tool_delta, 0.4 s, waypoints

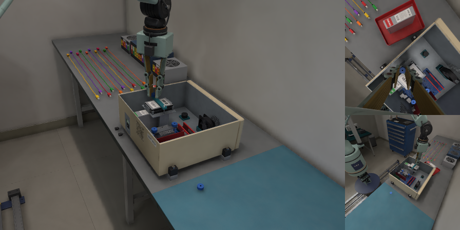R -50 548 1087, 0 100 -1, 93 0 -36, 21. Base. Camera 1512, 2 52 85, 100 -5 0

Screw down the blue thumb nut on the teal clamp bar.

R500500500500500430515 B500500500
